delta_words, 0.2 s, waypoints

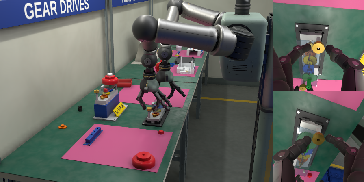R 143 558 1569, 1 100 0, 99 -1 11, 29, tips 0 -25 145, 23 98 133, 0 22 147, -23 100 131. L 56 558 1418, 0 100 0, -96 0 28, 29, tips 0 24 145, 23 -98 133, 0 -23 147, -23 -100 131. Base. Camera 642, 0 32 95, 100 1 0

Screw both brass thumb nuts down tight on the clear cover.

R right 0 tipaway 0t500500500i500504496m500500500r500502498 L right 0 tipaway 0 close 1t500500500i500498498m500500500r500497498 B500500500
